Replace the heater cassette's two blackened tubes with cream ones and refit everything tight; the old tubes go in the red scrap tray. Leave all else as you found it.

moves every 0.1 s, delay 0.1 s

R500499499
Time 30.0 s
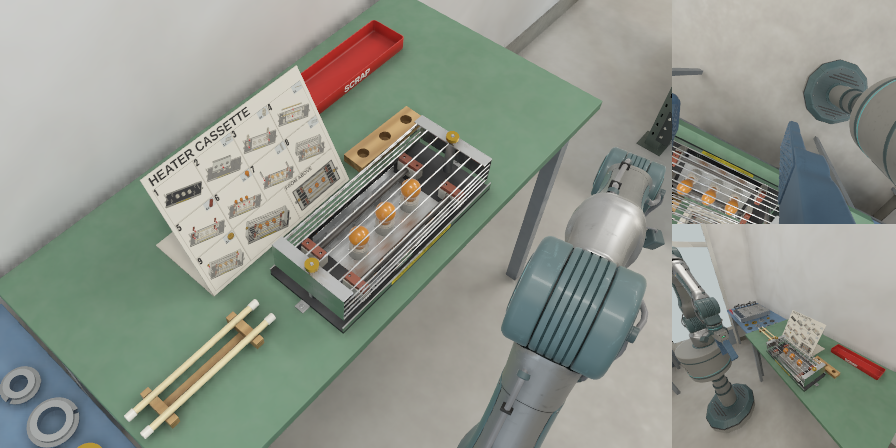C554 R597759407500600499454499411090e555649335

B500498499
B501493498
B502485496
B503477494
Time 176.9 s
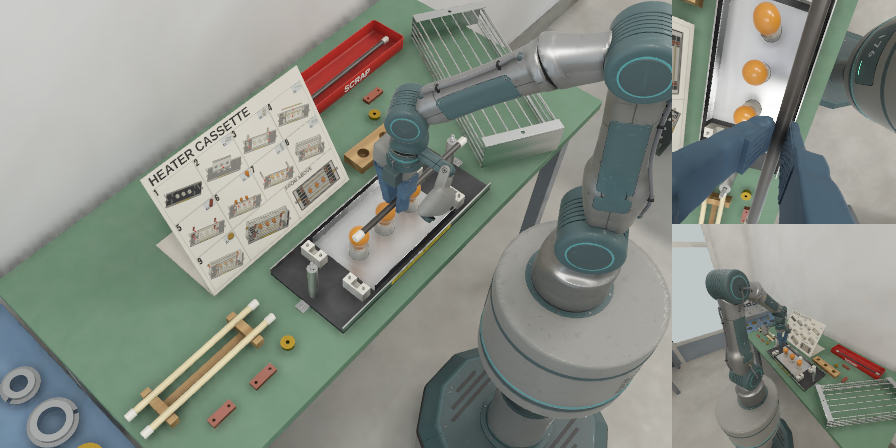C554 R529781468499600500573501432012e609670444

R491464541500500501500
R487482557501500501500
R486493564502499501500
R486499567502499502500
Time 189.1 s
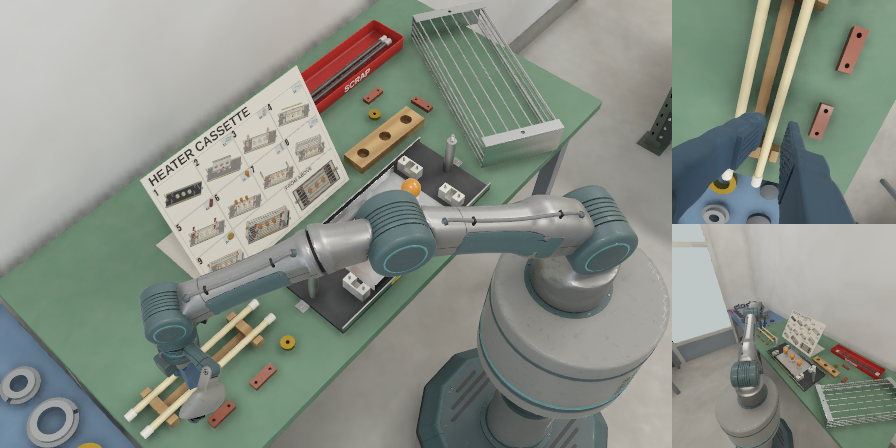C554 R432817389500600500573500432021e523734416

R502526503
R503527501
R502523500
R501517501
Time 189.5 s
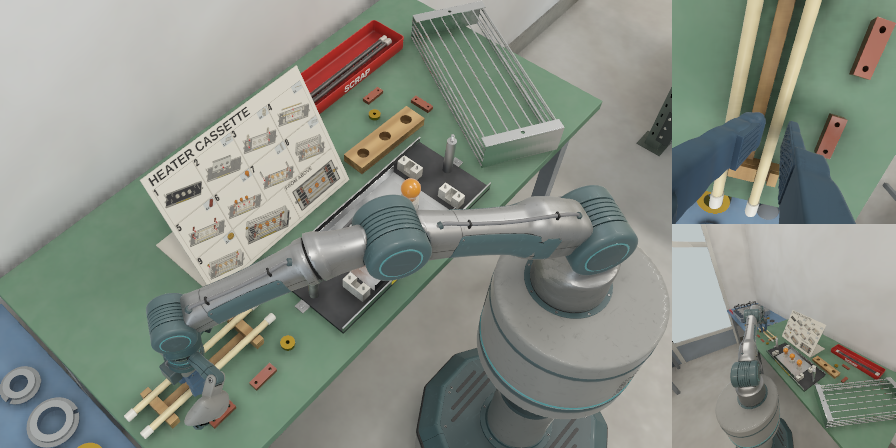C554 R433828390500600500573500432021e521738416

R500512502
R500507502
hold
hold
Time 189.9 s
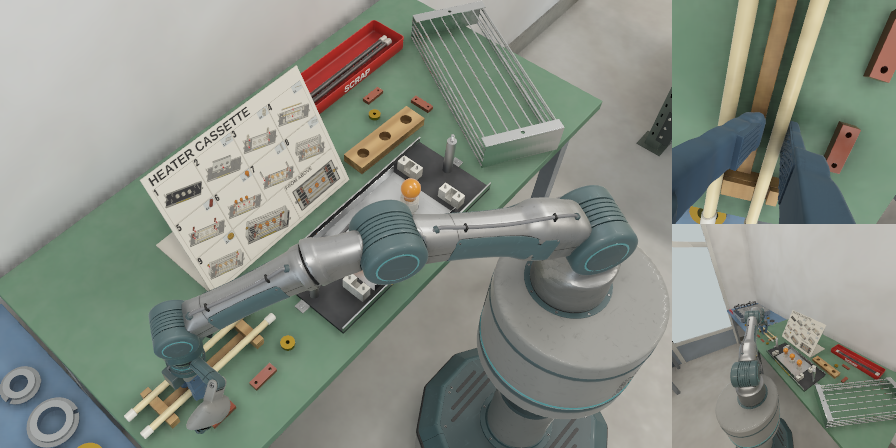C554 R432833391500600500573500432021e520741416

R502497500500500500487
hold
hold
hold
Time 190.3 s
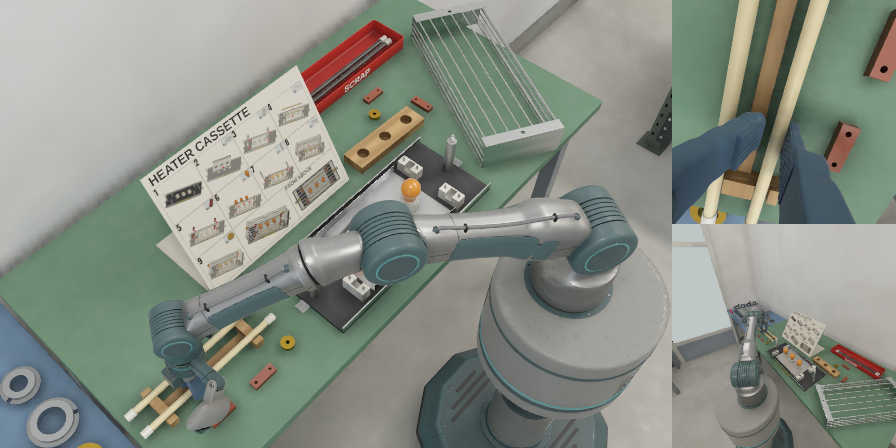C554 R432833391500600500573500432016e520741416

hold
hold
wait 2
R502490500
R502479500
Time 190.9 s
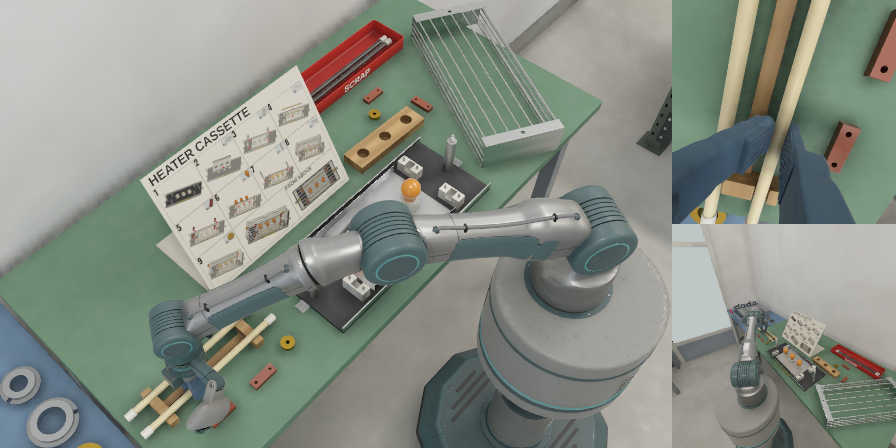C554 R432833391500600500573500432012e520741416

R502462500
R502451501
R502440501
R506439503
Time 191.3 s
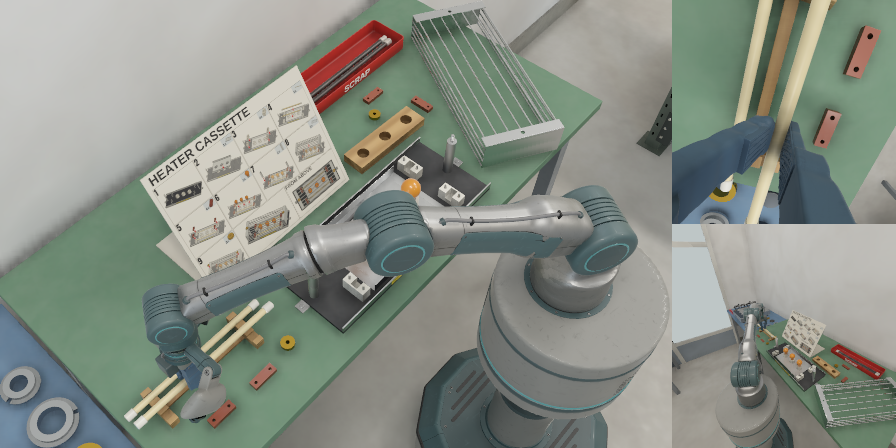C554 R432814391500600500573500432012e523733417

R519449513
R534464526
R546481536501500499500
R551492540
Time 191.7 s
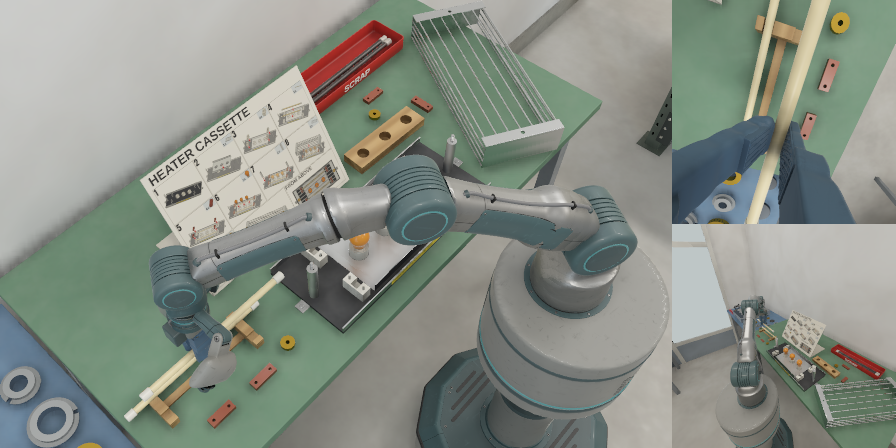C554 R440799398500600500573500432012e530719420

R553500540
R553500540
R553499541501500498500
R553499541
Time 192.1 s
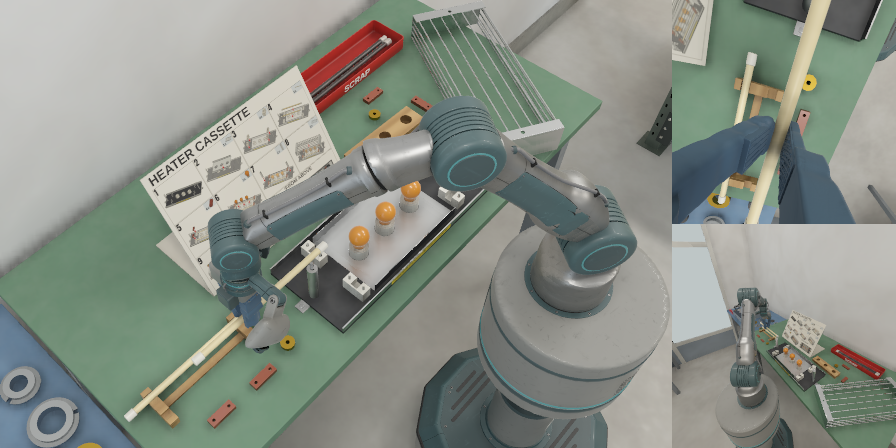C554 R464799416500600501573500432012e549694431

R552499541502500498500
R552500541
R552500541
R553500541
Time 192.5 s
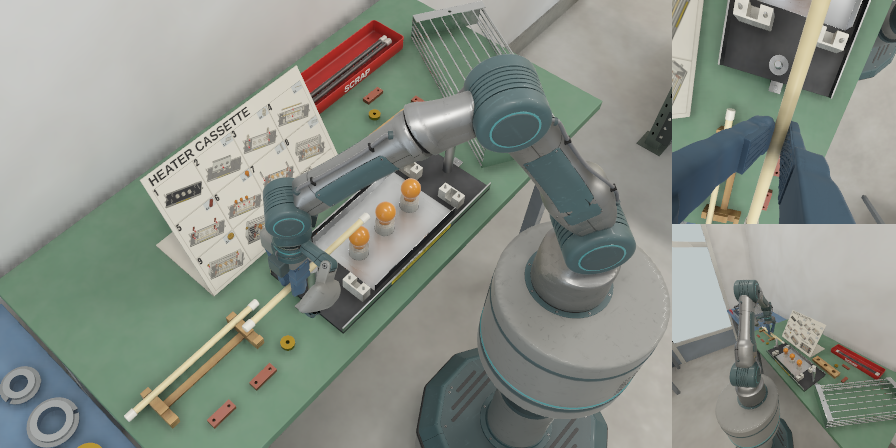C554 R482800430501600502573500432012e560685437

R552499541501500498500
R552499540502500498500
R552499540
R552500541
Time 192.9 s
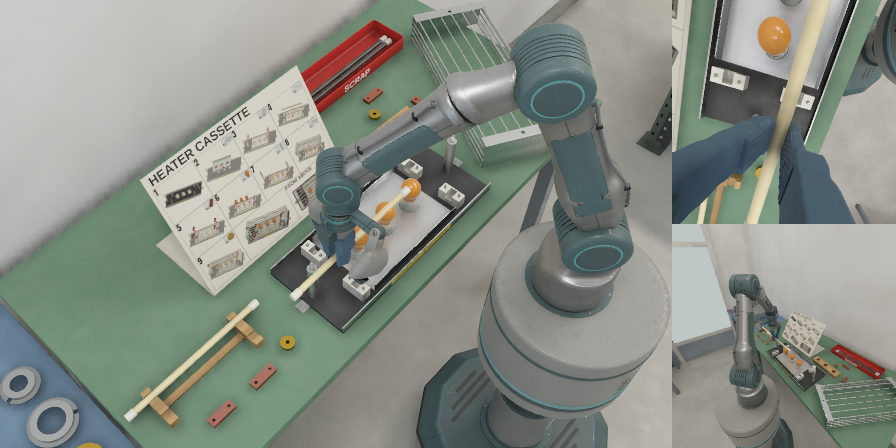C554 R503800447502600502574500432012e575678443

R552500542
R550502541502500498500
R545515535
R535530528
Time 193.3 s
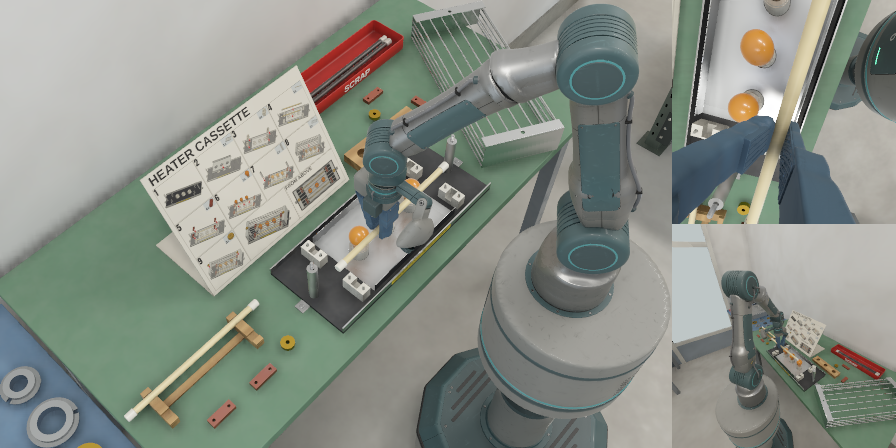C554 R524801463503600503574500432012e590673447

R520543517
R507546507
R501538500
R500524499
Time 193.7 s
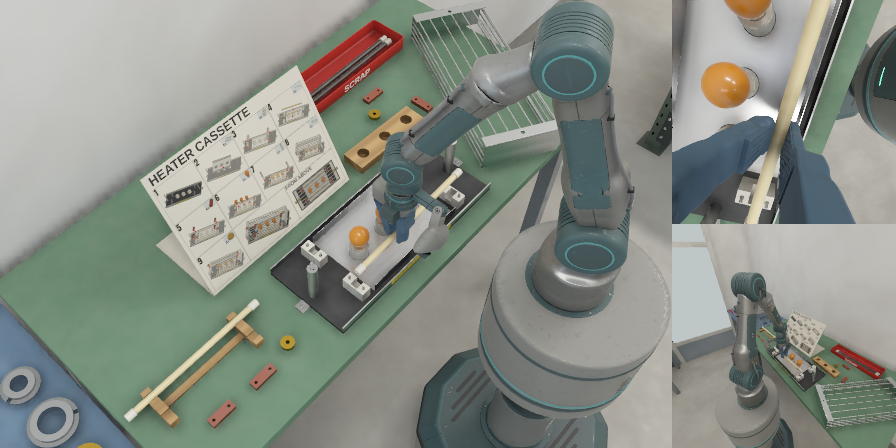C554 R531818469504600504574499432012e583675451

R501510499
R501503500
hold
hold
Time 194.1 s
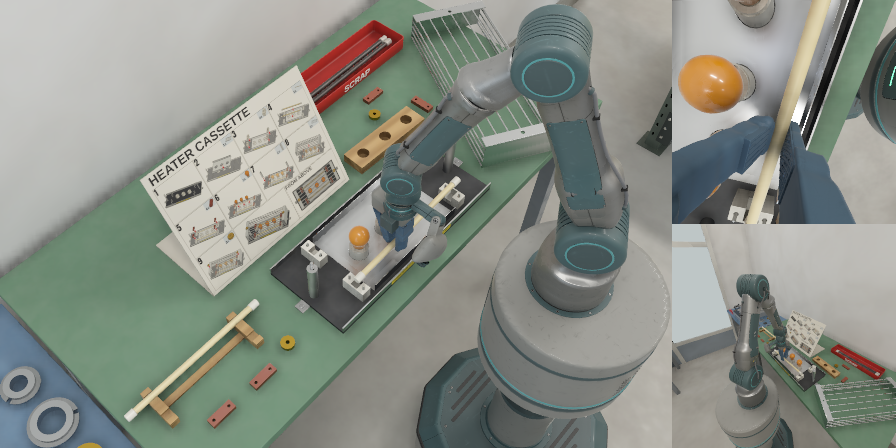C554 R531823469504600504574500432012e576678453

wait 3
R501499500
hold
hold
R501505500
R501510499
R500512498
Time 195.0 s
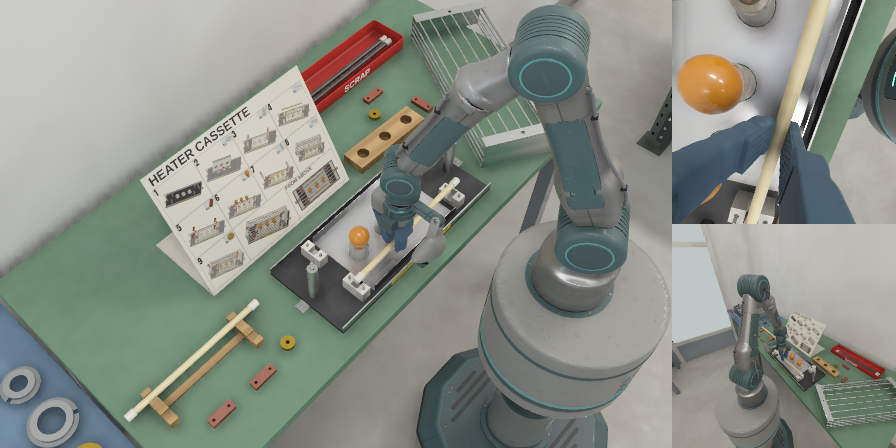C554 R531825469504600504574500432012e574679453

R498509497
R497506495
R496503494500500501500
R497503496499500502500
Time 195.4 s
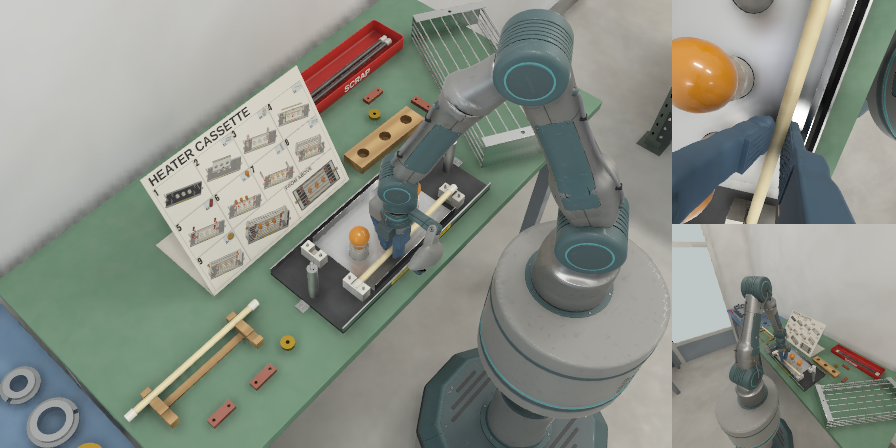C554 R530829467504600504573500432012e571680454

R498505497498500503500
R498506498497499502500
R499506499498500502500
hold
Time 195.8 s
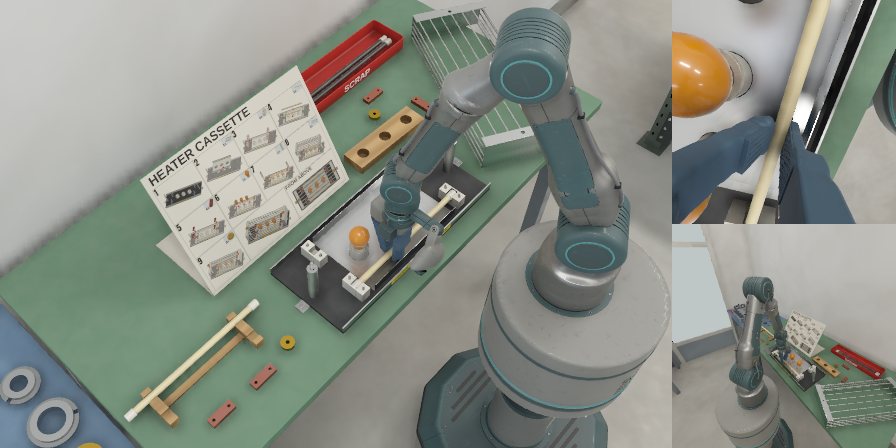C554 R529831467501600500573500432012e569681455

R500501499
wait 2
R501501500
R502501501499500501510
R503501501499500501507
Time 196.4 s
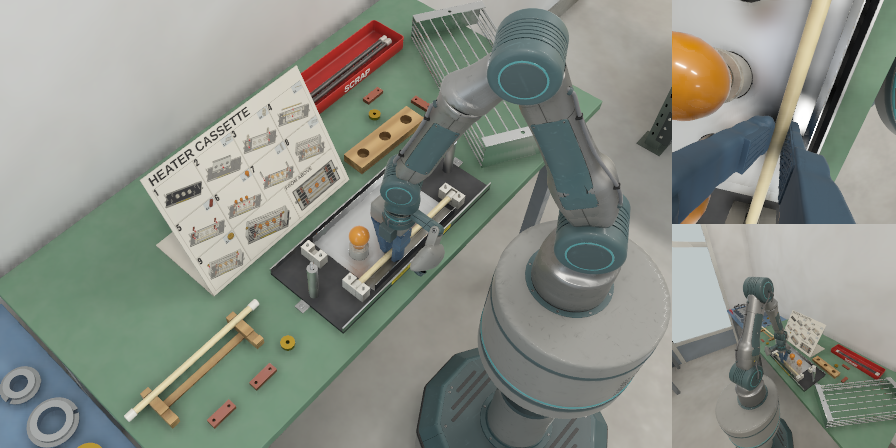C554 R529831467500600501573500432012e569681455

hold
hold
hold
R502496499500500500500
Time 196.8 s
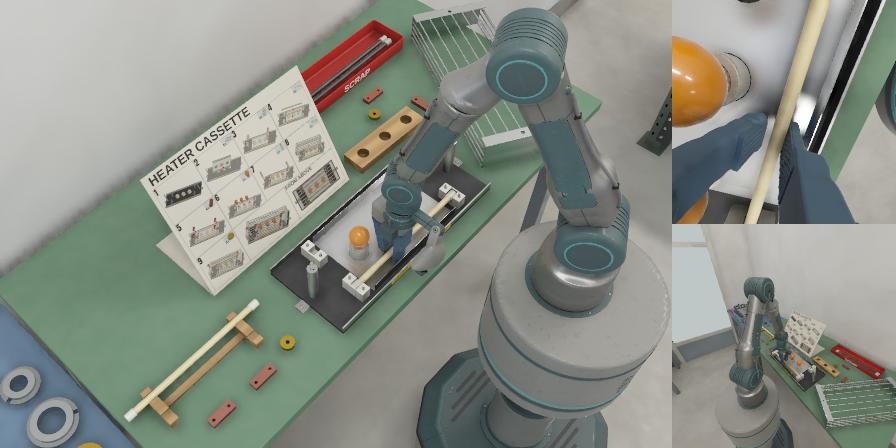C554 R530832468500600500573500432019e569681456

R502493499
R502486499
R502478499
R501465500
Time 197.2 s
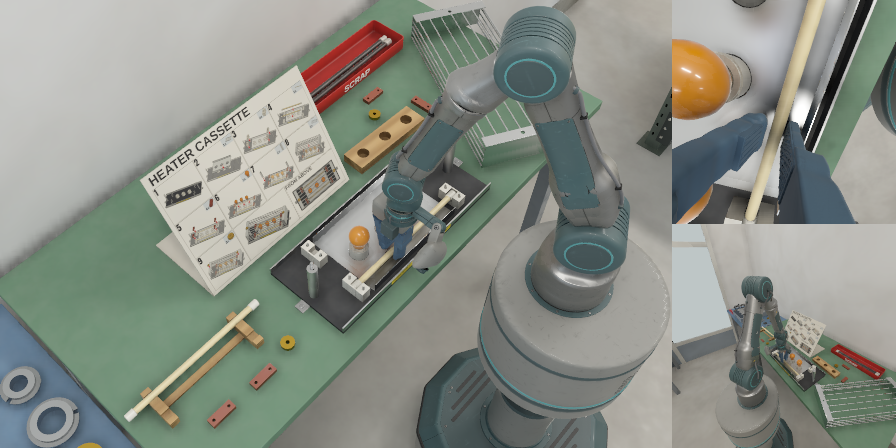C554 R530827467500600500573500432019e574679454

R501453500
R499443499500502500500
R494441496500507500500
R479455488500521501500
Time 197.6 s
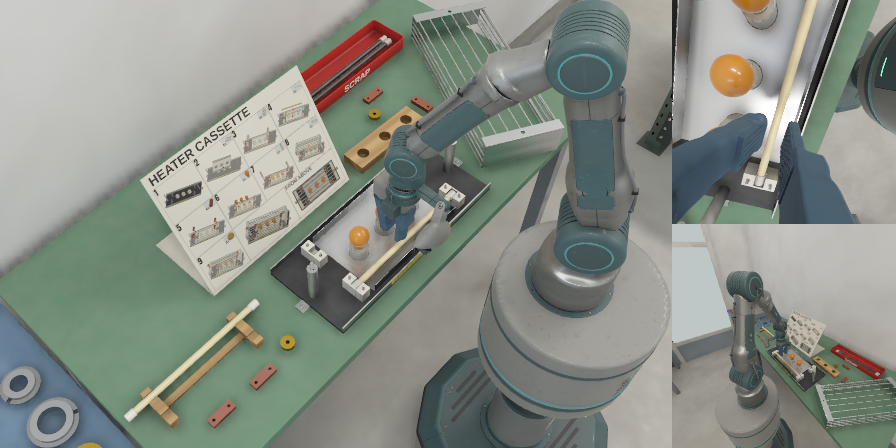C554 R530809467499600500572501431019e588674450

R465474480501534501500
R456490475500542501500
R454496474500544502500
R455497474500544504500
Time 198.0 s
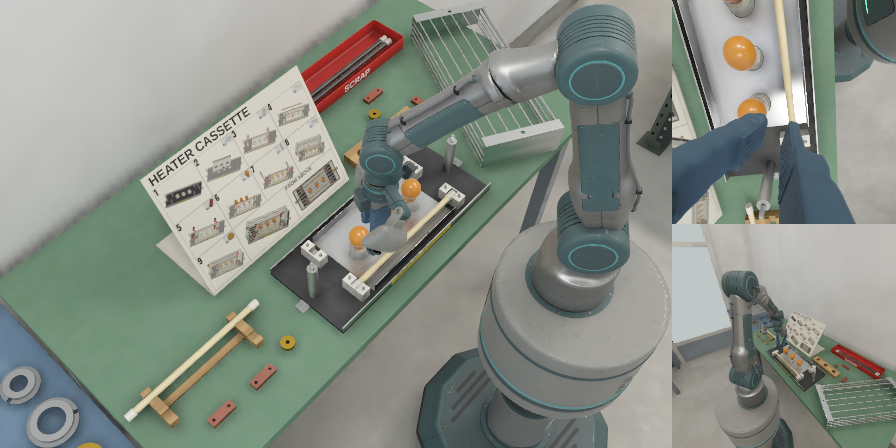C554 R515799459499600502532502405019e589673447

R456497474500544504500
R455497474499544505500
R455497474499544505500
R455497474499544505500
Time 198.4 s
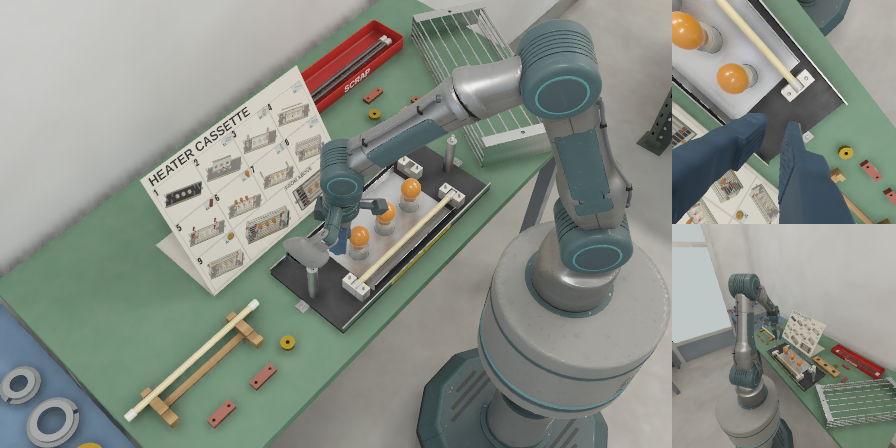C554 R496799449496600505470503405019e577677444

R455497474499544505500
R456497475498544506500
R456497475498544506500
R456497475498544506500
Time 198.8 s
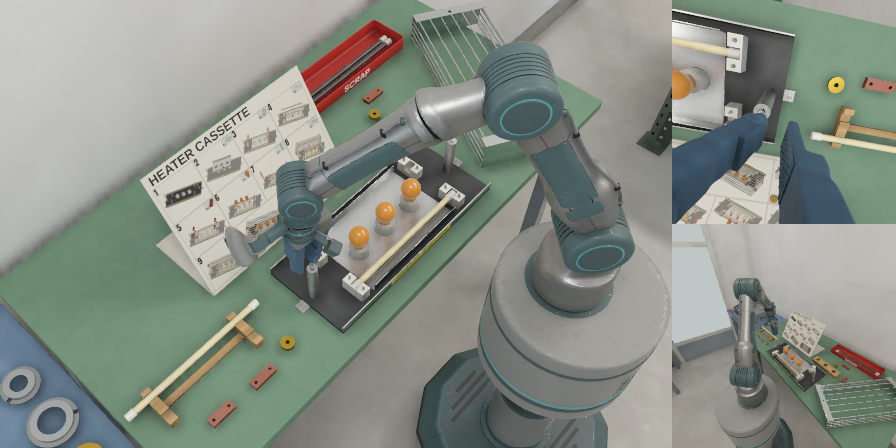C554 R478798438494600507420499440019e564683440

R455497475498544506500
R456497475497543507500
R456497475497543507500
R456497474497544507500
